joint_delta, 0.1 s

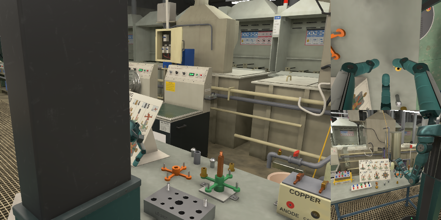R joints 75 5 128 -35 -105 -139, 104 -323 75, 0 0 -100, 68 73 0, 35, tips 0 -25 152, 22 13 152, -22 13 152. Torso joints 718. Base. Camera -565 269 491, 62 -75 -24, -77 -64 1

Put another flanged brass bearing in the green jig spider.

R435469514487493536499t500500500i500500500m501499500 B500500500
